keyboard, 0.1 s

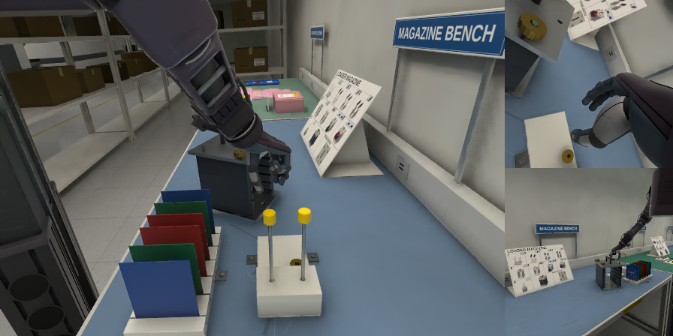R 18 262 482, 6 99 -9, 76 1 65, 36, tips 13 15 104, 20 64 106, 5 64 106, -8 33 56, -18 33 50. Base. Camera 415, -2 43 90, 100 6 0

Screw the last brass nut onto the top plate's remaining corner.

> d8 f16 s14 k1 e2 l1
